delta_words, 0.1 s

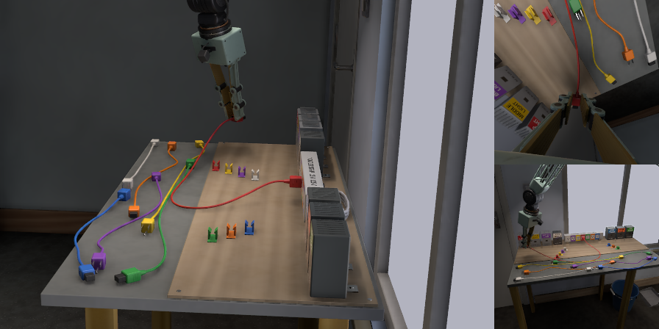R -27 405 2028, 22 94 26, -75 0 66, 21. Base. Camera 1330, 1 27 96, 100 -3 0

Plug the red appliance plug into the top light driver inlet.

R right 16 up 3 away 6 cw 10 close 21 B500500500
